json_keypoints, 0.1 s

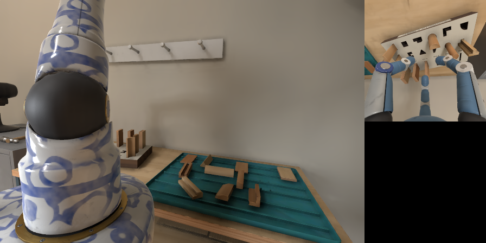R 449 351 203, 20 1 -98, 52 84 11, 50, tips 0 -33 147, 29 16 147, -29 16 146. Base. Camera -145 -261 314, 93 35 -15, 35 -93 3
{"arm": {"points": [425.3, 350.5, 320.4, 430.9, 321.7, 199.0, 467.4, 380.6, 206.7], "thumb": [0.0, -32.8, 146.7], "index": [28.7, 16.5, 146.7], "middle": [-28.6, 16.1, 146.4]}, "base": [0.0, 0.0, 0.000]}

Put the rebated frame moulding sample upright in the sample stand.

{"arm": {"points": [430.6, 304.2, 317.5, 416.5, 273.5, 197.2, 469.5, 319.5, 199.7], "thumb": [0.0, -33.0, 146.7], "index": [28.9, 16.7, 146.7], "middle": [-29.1, 16.0, 146.3]}, "base": [-0.2, 0.1, 0.000]}
